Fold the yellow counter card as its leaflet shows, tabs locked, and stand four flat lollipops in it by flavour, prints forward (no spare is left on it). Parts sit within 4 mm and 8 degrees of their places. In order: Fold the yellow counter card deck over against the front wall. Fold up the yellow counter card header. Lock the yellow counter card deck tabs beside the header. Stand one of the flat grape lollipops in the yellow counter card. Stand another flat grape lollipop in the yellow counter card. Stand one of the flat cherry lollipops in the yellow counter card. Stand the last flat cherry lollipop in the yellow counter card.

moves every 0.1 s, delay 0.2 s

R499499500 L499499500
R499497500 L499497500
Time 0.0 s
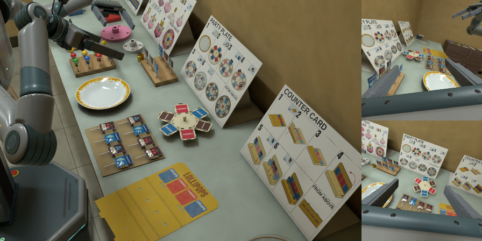C540 R443669534563561548563496423128e407676432 L429716660548518414423462449128e318736718

R499490499e500492500 L499490499e501491500
R499481499e500483500 L499481499e501482500
R499471499e501474501 L499471499e502474500
R498465499e503470502 L498466500e503470501
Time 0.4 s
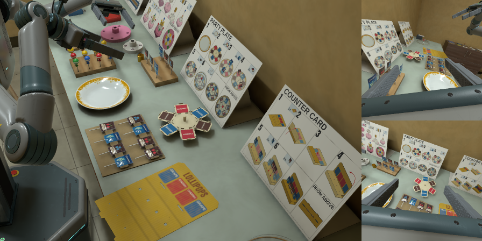C540 R443668534562561548563496423128e407676432 L429715660548518414423462449128e318735718

R498467500e502470502 L499467500e502471501
R499470500e502472501 L499470500e502472500
R499472500e501473501 L499471500e501472500
R499473500e500474500 L499472499e501473499
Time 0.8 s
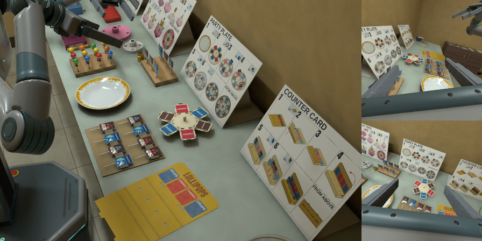C540 R443658534563561548563496423128e407666433 L429705660548518414423462449128e318726718

R498477499e498476498 L499477499e500475498
R498485499e498484498 L499485499e500483498
hold
hold
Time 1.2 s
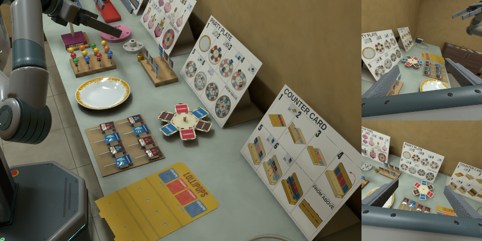C540 R443650534562561548563496423128e407657432 L429697660548518414423462449128e318717718

hold
hold
hold
hold
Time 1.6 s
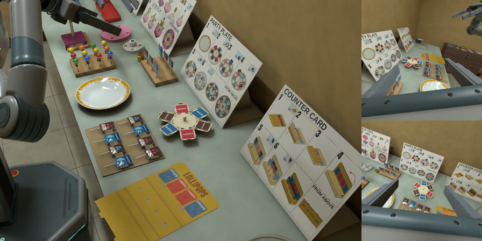C540 R443649534562561548563496423128e407655432 L429696660548518414423462449128e318715718

R499499500 B502495496
B505485490
B510473482
B514462474
B517453467
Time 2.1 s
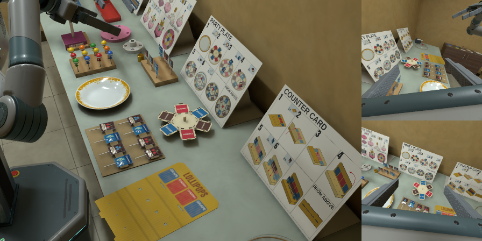C540 R443648531563561547562496422128e407655428 L431696657547518413422462450128e321715715

B518445462
B520440459
B521438457
L498499500 B521437456
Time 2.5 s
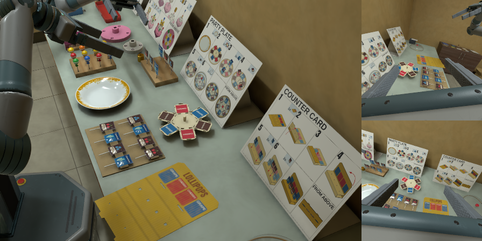C540 R450649500567561541555496416128e402656402 L449696627539518410418462457128e345715696

B520439457
B519443460
B517450465
B514459471
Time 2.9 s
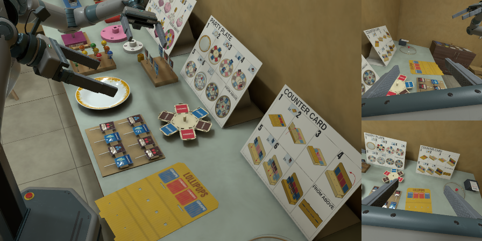C540 R453649458572561533544496410128e394655367 L468696584527518405413462468128e373715666

B511469478
B507480486
B503492494
hold
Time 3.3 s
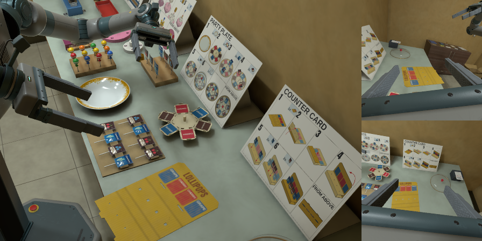C540 R451649427575561527536497407128e385655343 L478695552518519403411462476128e391715643

hold
hold
hold
hold
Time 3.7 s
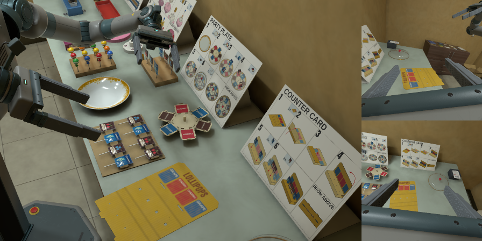C540 R451648426575561525535496406128e384655341 L479696550517518403411462477128e392715640

hold
hold
hold
hold
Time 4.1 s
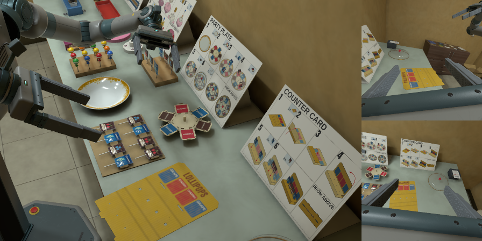C540 R451649425575561525535496406128e384655341 L479696549517518403411462477128e393715640

R498500502501499500500
R498502506501498501500
R497505511503496502500e500501501
R495507517504494504500e501502500
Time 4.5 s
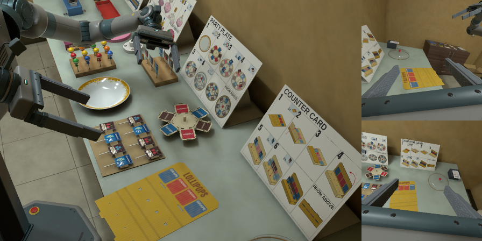C540 R451649426575561526535497406128e384655341 L479696549517518403411462477128e393715640

R493510523506492505500e499504499
R490512528507490506500e501506500
R488513533509488507500e500506500
R485512538511486508500e501506501
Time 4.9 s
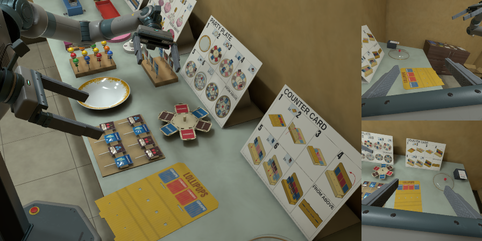C540 R450651430571563532540501408128e384656341 L479696549517518403411462477128e393715640

R482512542514485510500e501506502
R479510546516485511500e502508501
R477507548519484512500e501508502
R474504549521484513500e500510501
